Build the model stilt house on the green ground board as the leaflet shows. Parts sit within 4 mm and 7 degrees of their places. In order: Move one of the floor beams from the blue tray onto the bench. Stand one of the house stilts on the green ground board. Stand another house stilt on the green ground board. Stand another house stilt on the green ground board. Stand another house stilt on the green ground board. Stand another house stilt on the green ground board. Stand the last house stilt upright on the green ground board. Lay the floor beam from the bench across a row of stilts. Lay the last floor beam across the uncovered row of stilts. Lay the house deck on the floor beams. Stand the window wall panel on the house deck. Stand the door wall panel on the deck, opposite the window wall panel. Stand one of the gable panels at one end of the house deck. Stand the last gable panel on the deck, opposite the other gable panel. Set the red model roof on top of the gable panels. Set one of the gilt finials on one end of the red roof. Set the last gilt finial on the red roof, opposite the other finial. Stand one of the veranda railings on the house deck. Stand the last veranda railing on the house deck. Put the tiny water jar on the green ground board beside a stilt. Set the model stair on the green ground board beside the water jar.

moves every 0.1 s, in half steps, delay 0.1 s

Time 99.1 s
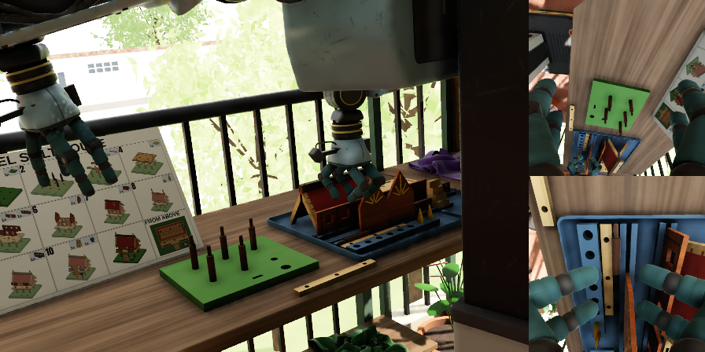C514 R534582496500600500445500584029t519479609i519524610m481523610r481476609e608507507 L427540426514598516426500567112t519566631i519434631m481434631r481566631e434493342

Rt500501500i500499500m500499500r500501500
Rt500502500i500497499m500497499r500503499
Rt500501501i500499500m500499500r500501500
Rt500502499i500497498m500497498r500503498
Rt500501500i500498500m500499500r500501500
Rt500500501
Rt500499501r500501501
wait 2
R502502499500502500500
R502506499
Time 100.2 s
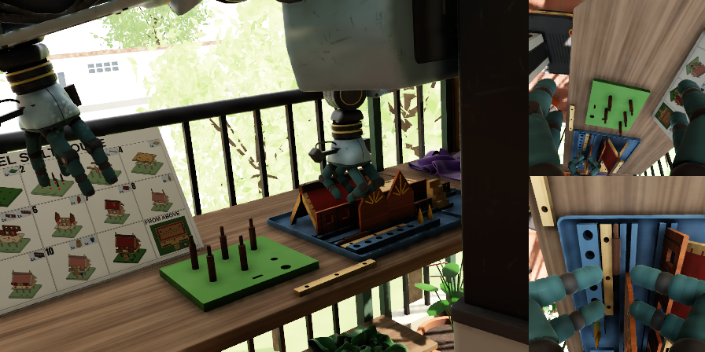C514 R534582496500600500445500584021t519481610i519518609m481519609r481481609e608507507 L427540426514598516426500567112t519566631i519434631m481434631r481566631e434493342

R502514499
R502520499
R502526499
R502532499
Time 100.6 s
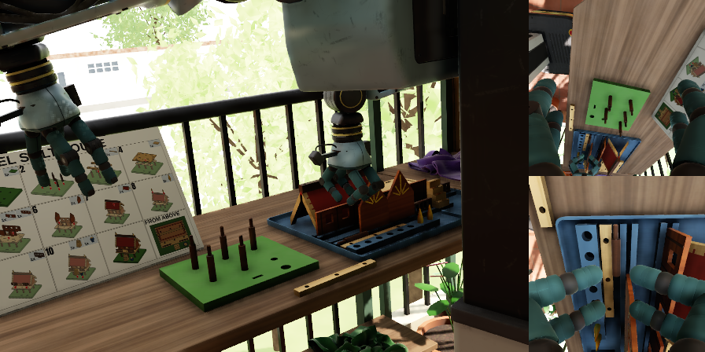C514 R534583496500600500446500584021t519481610i519518609m481519609r481482609e607508507 L427540426514598516426500567112t519566631i519434631m481434631r481566631e434493342

R502534499
R503536500
R503534497
R503532497
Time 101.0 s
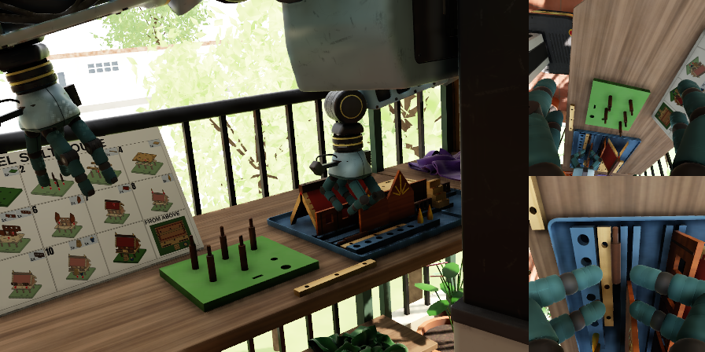C514 R534589496500600500446500584021t519481610i519518609m481519609r481482609e607510506 L427540426514598516426500567112t519566631i519434631m481434631r481566631e434493342

R502524499
R502516499
hold
R502504499
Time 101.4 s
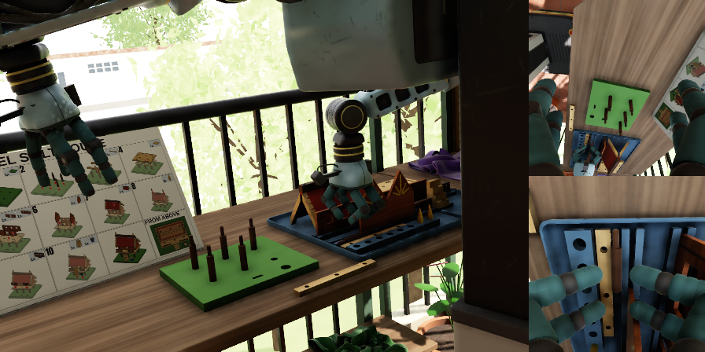C514 R534593496500600500446500584021t519481610i519518609m481519609r481482609e606512505 L427540426514598516426500567112t519566631i519434631m481434631r481566631e434493342

hold
hold
hold
R502512499
R502526499
